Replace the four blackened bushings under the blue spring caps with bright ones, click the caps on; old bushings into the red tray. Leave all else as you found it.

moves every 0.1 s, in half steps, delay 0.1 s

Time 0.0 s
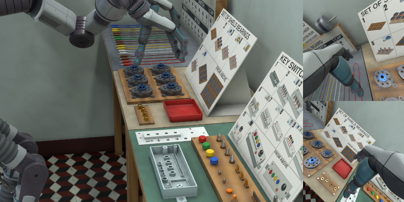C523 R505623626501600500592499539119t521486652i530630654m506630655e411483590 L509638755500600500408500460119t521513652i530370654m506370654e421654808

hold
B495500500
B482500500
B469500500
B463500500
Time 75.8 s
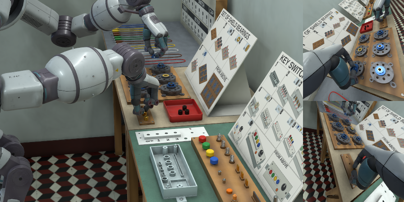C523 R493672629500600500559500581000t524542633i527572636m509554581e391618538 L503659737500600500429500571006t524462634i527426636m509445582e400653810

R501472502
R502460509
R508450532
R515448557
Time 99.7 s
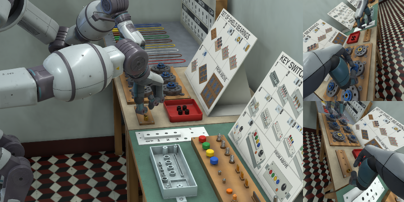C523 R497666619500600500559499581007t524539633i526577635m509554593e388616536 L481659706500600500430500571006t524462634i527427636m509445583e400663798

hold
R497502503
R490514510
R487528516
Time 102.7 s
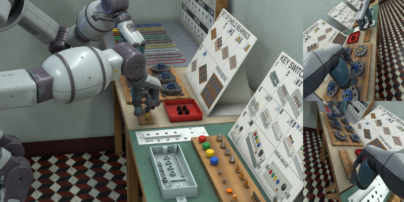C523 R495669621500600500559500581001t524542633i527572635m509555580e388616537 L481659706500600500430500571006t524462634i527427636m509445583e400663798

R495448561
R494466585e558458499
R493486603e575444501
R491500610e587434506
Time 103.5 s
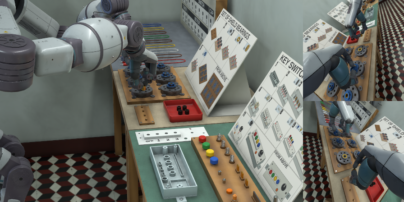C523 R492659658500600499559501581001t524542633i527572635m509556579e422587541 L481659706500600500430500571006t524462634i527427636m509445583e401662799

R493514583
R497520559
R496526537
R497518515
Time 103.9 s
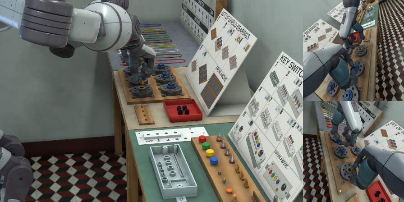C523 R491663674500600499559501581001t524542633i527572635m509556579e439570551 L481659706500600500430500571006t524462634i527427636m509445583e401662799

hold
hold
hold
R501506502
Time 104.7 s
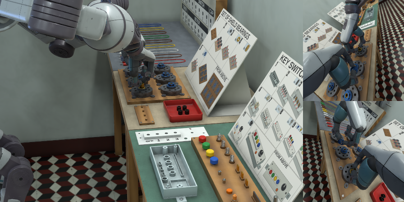C523 R491666675500600500559500581001t524542633i527572635m509556579e441570552 L481659706500600500430500571006t524462634i527427636m509445583e401662799

R500512500t501505498i501495498
Rt500502499i500498499
Rt500499500i500501500
hold
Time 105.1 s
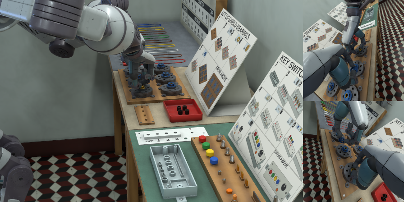C523 R491668675500600500559500581001t524542633i527572635m509556579e442570553 L481659706500600500430500571006t524462634i527427636m509445583e401662799

Rt500498500i500502500
hold
Rt500497500i499505500m500499503
Rm500499508
Rt500499500m500498509
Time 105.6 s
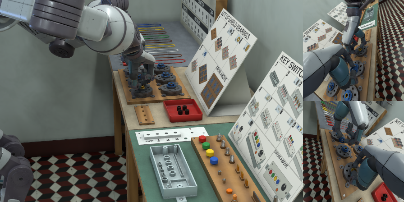C523 R491668675500600500559500581006t524539633i526577635m509555582e442570553 L481659706500600500430500571006t524462634i527427636m509445583e401662799

Rm500499509
Rm500500506
Rm500501504
hold
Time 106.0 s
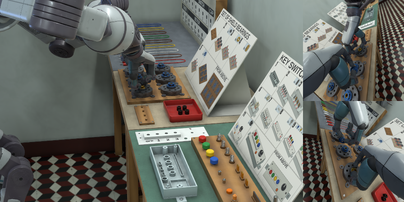C523 R491668675500600500559500581007t524539633i526578635m509554591e442570553 L481659706500600500430500571006t524462634i527427636m509445583e401662799

hold
R500484500m500500501
R501466494t501498500i500502500
R499450473500502500500t500495500i499505500
R495448453t500491502i499508500 L500500497
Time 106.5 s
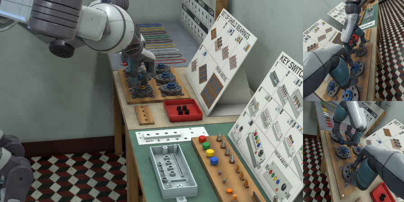C523 R491664674500600500559500581007t524539633i526578635m509554593e440571551 L481659706500600500430500571006t524462634i527427636m509445583e401662799

R491458435t500489502i499510500 L503500485
R491470425t500491500i499508500e394616452 L507500471
R492480417e394608465 L513500453
R493482408 L519502438
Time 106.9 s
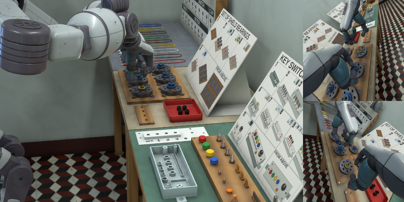C523 R489655662500600501560499580024t524527634i525589635m509554593e420591540 L482659703500600500430500571006t524462634i527427636m509445583e402662797

R492484411 L524502421
R493484421 L526502412
R494488438 L526504415t500496498
R496492454 L523508427t500495498m500500498
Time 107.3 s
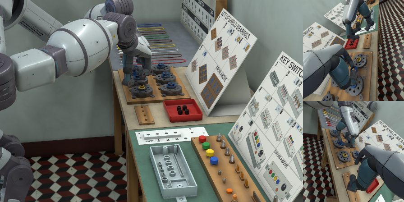C523 R487651642500600501559499580027t524525633i525591635m509554593e396612537 L487660685499600500430499571006t524462634i527427636m509445583e412661781

R499496473 L518514446i501505498m500500497
L511518466t501494497i501505497
R500500497 L505516483t501493497i501506497m500500498
Lt501495498i500504498
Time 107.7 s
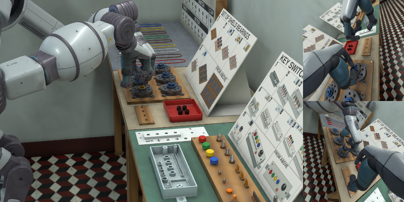C523 R487650638500600500559500580027t524525633i525591635m509554593e394614537 L491663675499600501430499571006t524462634i527427636m509445580e414661775

L499502498t500496498i500503498m500500501
Lm500500502
R500500500
L500504500t501495498i501504498
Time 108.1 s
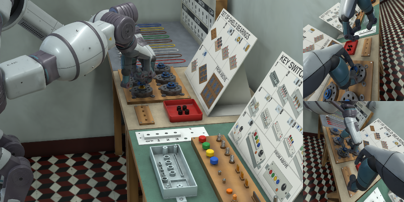C523 R487650637500600500560500580027t524525633i525591635m509554593e394614537 L491663674500600500430500571006t524462634i527426636m509445580e414661775

L501510502i501505498m500500499
L500516503
L498516501m500500498
L500516500
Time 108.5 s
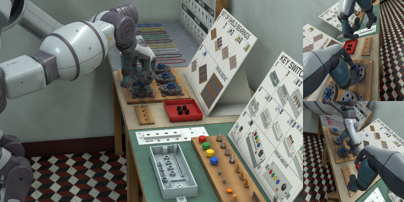C523 R487650637500600500560500580027t524525633i525591635m509554593e394614537 L491665675500600500430500571006t524462634i527426636m509445580e413662775

L500516500
L500512500
Lt501494498
Lt500497499i500503499
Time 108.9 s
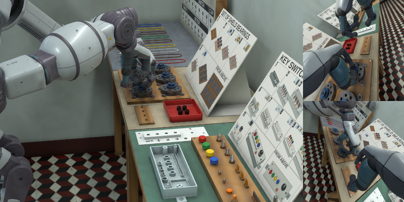C523 R487650637500600500560500580027t524525633i525591635m509554593e394614537 L490667675500600500430500571006t524462633i527426635m509445579e412663775

L498508501t500500501i500500501
L498506501t500501500i500499500
L498504501
Lt500502500i500498500
Lt500503500i500498500
Lt500506500i499493500m500500502
Li498490500m500501507
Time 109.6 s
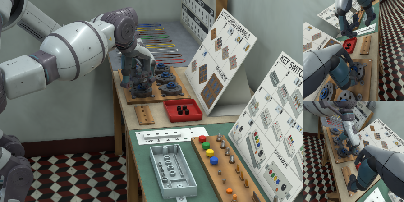C523 R487650637500600500560500580027t524525633i525591635m509554593e394614537 L490668675500600500430500571010t524464633i527424635m509445579e412663775

Lt500502500i499493500m500502509
Lt500499500i500498500m500501509
L500486500m500500506
L498466501t500501500i500499500m500499504
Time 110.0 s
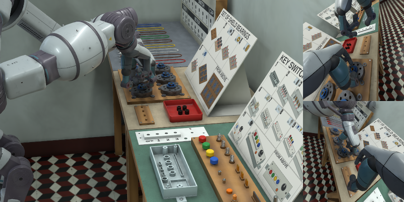C523 R487650637500600500560500580027t524525633i525591635m509554593e394614537 L490668675500600500430500571016t524467633i526416635m509446589e412663775

L490444513t500505500i499496500
L477430529t500508500i499493500m500500502
L467432542e508478535
L459446551e506466565
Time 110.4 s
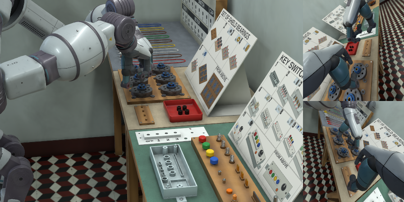C523 R487650637500600500560500580027t524525633i525591635m509554593e394614537 L487655679500600500430500571024t524473633i525411635m509446593e415660777

L461462550e502464573
L469476541e496478552
L480488524
hold
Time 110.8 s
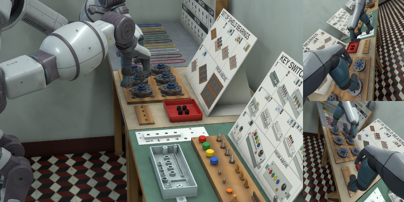C523 R487650638500600500560500580027t524525633i525591635m509554593e394614537 L480648688501600500430501571027t524475633i525409635m509446593e415655789

hold
hold
hold
hold
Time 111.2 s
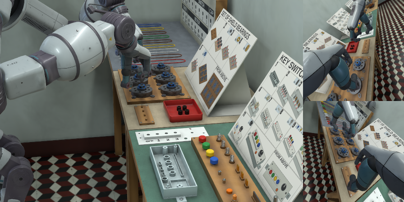C523 R487650637500600500560500580027t524525633i525591635m509554593e394614537 L479648688500600500430500571027t524475633i525409635m509446593e414654790

hold
hold
hold
hold
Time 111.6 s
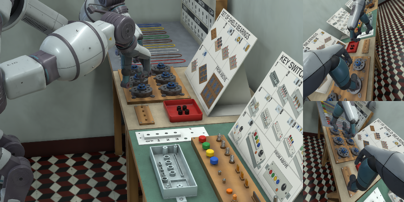C523 R487650637500600500560500580027t524525633i525591635m509554593e394614537 L479648688500600500430500571027t524475633i525409635m509446593e414654790

hold
hold
hold
hold
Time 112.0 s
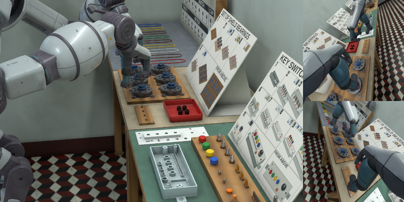C523 R487650637500600500560500580027t524525633i525591635m509554593e394614537 L479648688500600500430500571027t524475633i525409635m509446593e414654790

done
